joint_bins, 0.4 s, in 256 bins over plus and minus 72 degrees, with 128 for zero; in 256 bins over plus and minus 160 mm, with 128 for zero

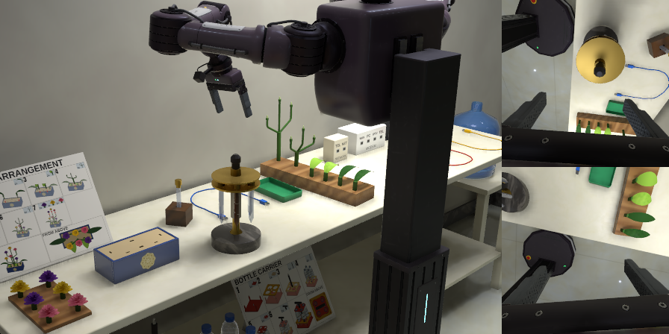R joints 120 61 -119 118 -82 12 124, 419 -275 434, 0 0 -100, 34 -94 0, 110. L joints 99 45 -95 106 -77 17 -111, 456 115 439, -7 -28 -96, 99 8 -10, 110. Torso joints 920. Base. Camera -1034 1297 967, 72 -60 -35, -64 -77 0

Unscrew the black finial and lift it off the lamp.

128 128 128 128 128 128 128 255 137 117 112 124 129 123 120 255 128 128 128 128
